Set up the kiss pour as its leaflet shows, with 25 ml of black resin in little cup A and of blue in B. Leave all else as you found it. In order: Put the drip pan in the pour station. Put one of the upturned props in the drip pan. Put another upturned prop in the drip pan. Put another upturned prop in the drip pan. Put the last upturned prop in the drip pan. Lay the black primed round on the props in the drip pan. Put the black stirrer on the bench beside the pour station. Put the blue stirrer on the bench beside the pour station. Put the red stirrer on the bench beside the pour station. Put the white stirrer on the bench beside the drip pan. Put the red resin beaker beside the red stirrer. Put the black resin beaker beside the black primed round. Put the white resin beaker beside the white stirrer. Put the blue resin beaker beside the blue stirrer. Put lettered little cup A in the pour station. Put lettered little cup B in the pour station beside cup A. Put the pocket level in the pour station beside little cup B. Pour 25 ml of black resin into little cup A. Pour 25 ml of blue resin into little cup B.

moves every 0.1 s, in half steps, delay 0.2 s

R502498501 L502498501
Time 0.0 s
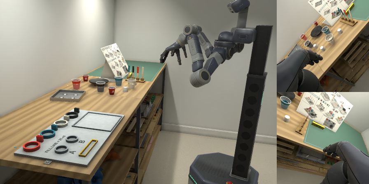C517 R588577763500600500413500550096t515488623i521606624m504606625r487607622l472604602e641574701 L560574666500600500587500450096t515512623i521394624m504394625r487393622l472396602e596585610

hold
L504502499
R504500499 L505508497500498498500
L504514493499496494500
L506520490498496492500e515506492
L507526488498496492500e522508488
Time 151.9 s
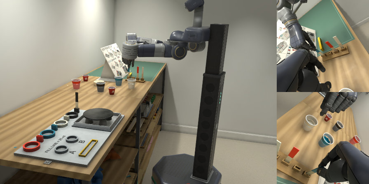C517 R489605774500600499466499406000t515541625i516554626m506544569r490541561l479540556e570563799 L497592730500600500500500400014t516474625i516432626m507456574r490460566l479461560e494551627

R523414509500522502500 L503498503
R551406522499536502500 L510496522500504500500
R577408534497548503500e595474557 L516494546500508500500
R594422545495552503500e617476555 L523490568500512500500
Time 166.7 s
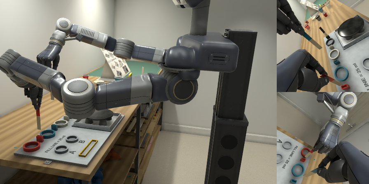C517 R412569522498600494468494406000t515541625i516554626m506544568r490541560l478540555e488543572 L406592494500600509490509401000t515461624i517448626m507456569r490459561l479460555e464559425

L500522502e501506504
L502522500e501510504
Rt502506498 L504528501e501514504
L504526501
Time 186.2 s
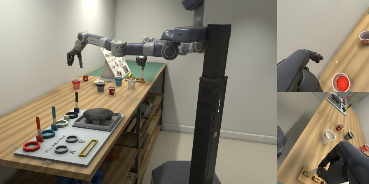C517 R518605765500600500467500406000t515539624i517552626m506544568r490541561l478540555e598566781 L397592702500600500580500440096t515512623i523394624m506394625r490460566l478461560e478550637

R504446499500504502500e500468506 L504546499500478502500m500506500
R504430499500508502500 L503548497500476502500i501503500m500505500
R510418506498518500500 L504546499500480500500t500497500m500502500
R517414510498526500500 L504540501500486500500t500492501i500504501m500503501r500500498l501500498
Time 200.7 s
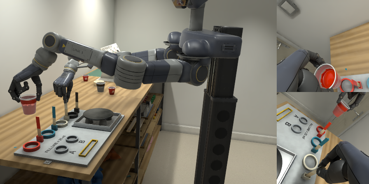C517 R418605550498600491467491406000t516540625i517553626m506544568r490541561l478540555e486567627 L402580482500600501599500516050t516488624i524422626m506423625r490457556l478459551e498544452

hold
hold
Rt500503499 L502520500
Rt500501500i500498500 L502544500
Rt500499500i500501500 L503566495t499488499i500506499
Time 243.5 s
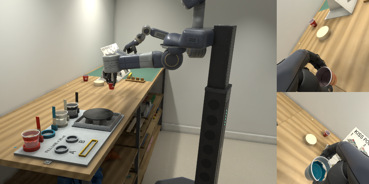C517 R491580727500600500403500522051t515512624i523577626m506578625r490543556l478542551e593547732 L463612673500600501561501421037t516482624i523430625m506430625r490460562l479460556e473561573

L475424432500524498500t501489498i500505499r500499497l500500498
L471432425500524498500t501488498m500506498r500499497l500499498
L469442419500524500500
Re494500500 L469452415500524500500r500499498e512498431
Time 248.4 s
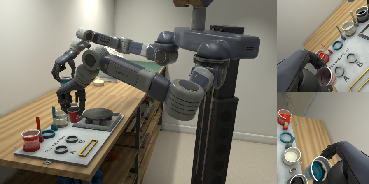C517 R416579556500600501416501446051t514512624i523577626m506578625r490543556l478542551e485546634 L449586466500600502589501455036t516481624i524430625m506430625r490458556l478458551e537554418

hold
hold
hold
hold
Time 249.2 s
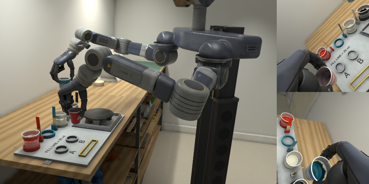C517 R416579556500600500416500445051t514512624i523577626m506578625r490543556l478542551e484547632 L450585466500600501590501456036t516481624i524430625m506430625r490458556l478458551e539554417

R499478480 L484498510
R496458458 L463498524498500500500
R492448436 L445498536
R491450422e460464432 L434498543496498501500
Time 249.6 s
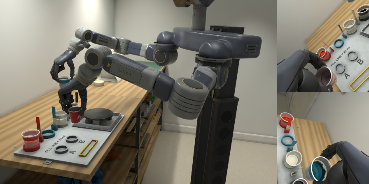C517 R416578555500600500416500445051t514512624i523577626m506578625r490543556l478542551e483546631 L448585467500600501590501456036t516481624i524430625m506430625r490458556l478458551e537554418

R490462410e463466425 L442496541
R488480404500498502500e463476417 L456496532
R488508402e467494418 L479498516
R489532408 L497498505499500502500
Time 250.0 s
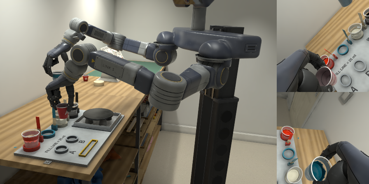C517 R413568538500600500416500445051t514512624i523577626m506578625r490543556l478542551e475538617 L435585476500600498590499456036t516481624i524430625m506430625r490458556l478458551e524551426

R491558422 L502498500
R494576435
R495588454498498500500e486540460
R496594468
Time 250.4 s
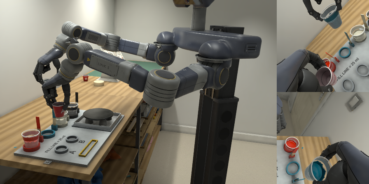C517 R410577516500600500417500445051t514512624i523577626m506578625r490543556l478542551e468542599 L432585478499600498590500456036t516481624i524430625m506430625r490458556l478458551e521550429

R499598480
R502596483
R502584491e500540490
R501566498
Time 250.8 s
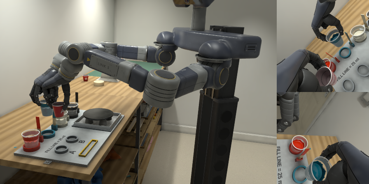C517 R409595510500600500417500444051t514512624i523577626m506578625r490543556l478542551e467550595 L432585478499600498590500456036t516481624i524430625m506430625r490458556l478458551e521550429

R502534501
hold
R502498501
hold
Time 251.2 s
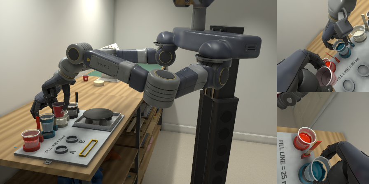C517 R409610508500600500417500444051t514512624i523577626m506578625r490543556l478542551e467557594 L432585478499600498590500456036t516481624i524430625m506430625r490458556l478458551e521550429

hold
hold
R502506500502500501500
R501516498
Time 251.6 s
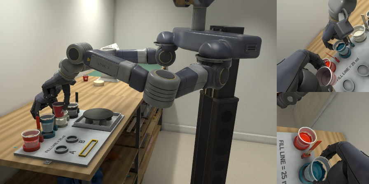C517 R409610509500600500417500444051t514512624i523577626m506578625r490543556l478542551e467557594 L432585478499600498590500456036t516481624i524430625m506430625r490458556l478458551e521550429

R501520498
R502518500
R502516501
R502514501
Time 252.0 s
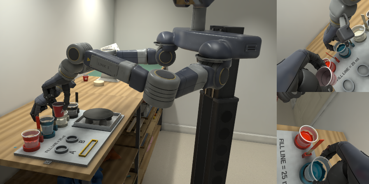C517 R409614508499600501417500444051t514512624i523577626m506578625r490543556l478542551e467559593 L432585478499600498590500456036t516481624i524430625m506430625r490458556l478458551e521550429

R502508501
R502502501
hold
hold
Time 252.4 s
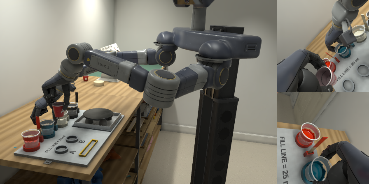C517 R409616508499600501417500444051t514512624i523577626m506578625r490543556l478542551e467560593 L432585478499600498590500456036t516481624i524430625m506430625r490458556l478458551e521550429

hold
Rt501509499i500495499m500496499 L502522501
Rt500503500i500498500m500499500 L502546501e505520497
Rt500499500i500501500m500501500 L504568499
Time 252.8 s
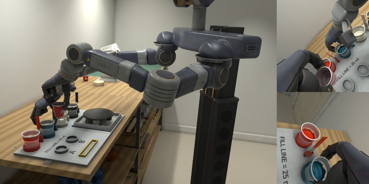C517 R409616508499600501417500444051t514512624i523577626m506578625r490543556l478542551e467560593 L432585478499600498590500456036t516481624i524430625m506430625r490458556l478458551e521550429

Rt500498500i500502500m500502500 L504580499
Rt500497500i500504500m500503500 L502588500
Rt500496500i500504500m500504500 L502584500e505542503
Rt500489500i500513500m500512500r500498504l500499503 L502572501
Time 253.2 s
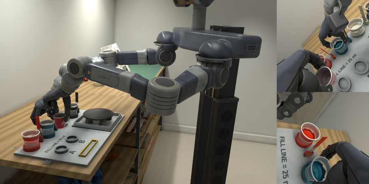C517 R409616508499600501417500444055t514510624i524579626m506580625r490543556l478542551e467560593 L432601478499600498590500456036t516481624i524430625m506430625r490458556l478458551e523560428

R502492501t500492500r500499504 L502554501
R503464503t501495500r500498507l501498506 L502528501
R506434507l500499503e497464505
R521418526r500500504e501456529
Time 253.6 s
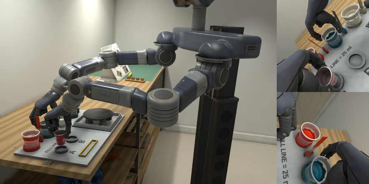C517 R409615508499600501417500444075t514501624i524591626m506591625r490541559l478541553e467559594 L432616478499600498590500456036t516481624i524430625m506430625r490458556l478458551e524566429

R537418549500502500500r500500502l500500502e507458552
R548428566r500500502e515468568 L502498501
R554444575500500498500e523476577
R550464570500500498500r500500502l500500502e526482570
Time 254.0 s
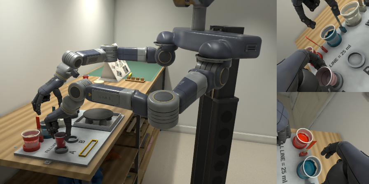C517 R414598515499600501417499445077t515501624i524592626m506592625r490541564l478540557e469550605 L432616477499600498590500456036t516481624i524430625m506430625r490458556l478458551e524566429

R543482557
R524492531
R509496510l501500501 L502498500
hold
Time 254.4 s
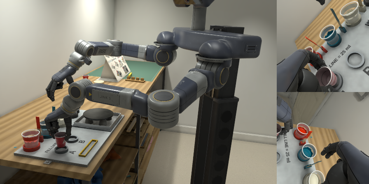C517 R423592528499600500417499445077t515501624i524592626m506592625r490541566l478540559e473547616 L432616478499600498590500456036t516481624i524430625m506430625r490458556l478458551e524566429

hold
hold
hold
Lt501489498r499499499
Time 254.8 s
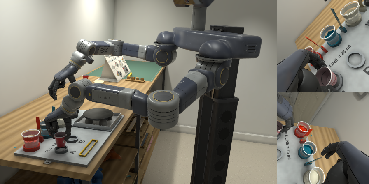C517 R424592529500600500417500445077t515501624i524592626m506592625r490541566l479540560e474547618 L432616478499600498590500456036t516481624i524430625m506430625r490458556l478458551e524566429

L502496500
hold
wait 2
L502512501500498502500
L502524501
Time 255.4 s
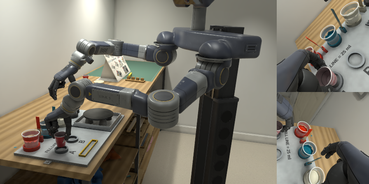C517 R424592529500600500417500445077t515501624i524592626m506592625r490541566l479540560e474547618 L432616478499600498590500456036t516481624i524430625m506430625r490457556l478458551e524566429

L504528501
L504524501
L502512501
hold
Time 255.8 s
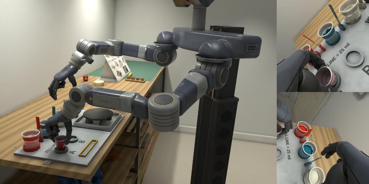C517 R424592529500600500417500445077t515501624i524592626m506592625r490541566l479540560e474547618 L432621478498600498590501457036t516481624i524430625m506430625r490457556l478458551e525569429

L502500500
L502500500
hold
hold
L502500500
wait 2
L502502500t500494499i500502499m500503499
Lt499500500i500501500m500501500
Lt500501500i500498500m500498500
L502500500t500503500i500497500m500497500
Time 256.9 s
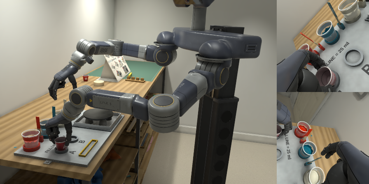C517 R424592529500600500417500445077t515501624i524592626m506592625r490541566l479540560e474547618 L432622478498600498590501457036t516481624i524430625m506430625r490457556l478458551e525570429

Lt500503500i500495500m500496500
Lt500508500i500491500m500490500r500501502l500501501
Lt500512500i500485500m500485500r500502506l500501503
Lt499509500r500501504
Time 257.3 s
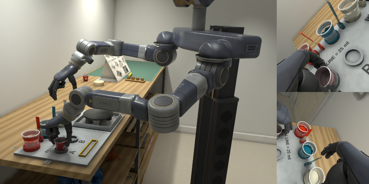C517 R424592529500600500417500445077t515501624i524592626m506592625r490541566l479540560e474547618 L432622478498600498590501457042t516484624i524427625m507427625r490457556l478458551e525570429

Li500492500r501503504l501502506
Lm500497500r500501505l501500503
Ll500500503
Ll500500502
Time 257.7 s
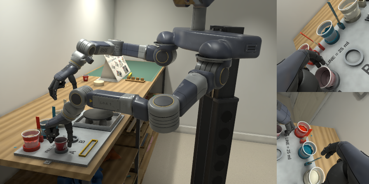C517 R424592529500600500417500445077t515501624i524592626m506592625r490541566l479540560e474547618 L432622478498600498590501457067t515494624i524413625m507413625r490460561l478460556e525570429

Lr500500502l500500502
hold
Lr500500501l501500501
hold
hold
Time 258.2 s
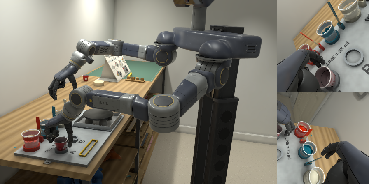C517 R424592529500600500417500445077t515501624i524592626m506592625r490541566l479540560e474547618 L432622478498600498590501457068t515495624i524412625m507412625r490460566l479460559e525570429

Ll500501501
L502482500
L504454499498498500500e495472495
L512432491500490500500e504458484
L527426475500478500500e518458475
L541430457502468500500e533464467
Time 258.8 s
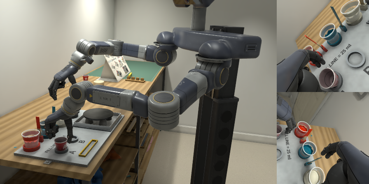C517 R424592529500600500417500445077t515501624i524592626m506592625r490541566l479540560e474547618 L432615477498600497591501458068t515495624i524412625m507412625r490460566l478461560e524567428

L552440444502464500500e546466462
L558452436502464500500e552468462
L562460433502466500500
L565466430501468498500
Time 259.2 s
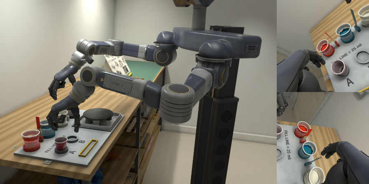C517 R424592529500600500417500445077t515501624i524592626m506592625r490541566l479540560e474547618 L443600465499600498599501485068t515495624i524412625m507412625r490460566l478461560e535557419

L566470428500468498500
L566474428500470500500e570484474
L566478428502472500500e575486477
L562486435501476498500e568492483
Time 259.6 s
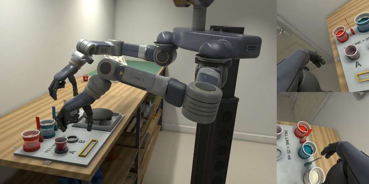C517 R424592529500600500417500445077t515501624i524592626m506592625r490541566l479540560e474547618 L455594451499600499600501506068t515495624i524412625m507412625r490460566l478461560e547555413

L550492446500482498500
L533494465500490498500
L515496486
hold
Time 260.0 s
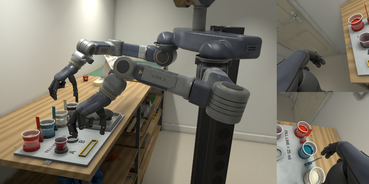C517 R424591529500600501417500445077t515501624i524592626m506592625r490541566l479540560e474548618 L467592438500600499597501523068t515495624i524412625m507412625r490460566l478461560e562553409

L500500502500500500500
hold
B498497497
B493486487
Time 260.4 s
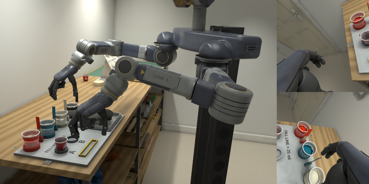C517 R424592529500600501417500445077t515501624i524592626m506592625r490541566l479540560e474547618 L468592437500600500597500523068t515495624i524412625m507412625r490460566l478461560e564553409

B487472474
B481461462
B476454455
B475452454
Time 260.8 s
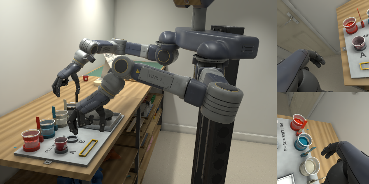C517 R425592551500600501413501451077t515501624i524592626m506592625r490541566l479540560e482547637 L463592455500600500599500516068t515495624i524412625m507412625r490460566l478461560e557553422

B477456458
B482466466
B489479478
B496491490
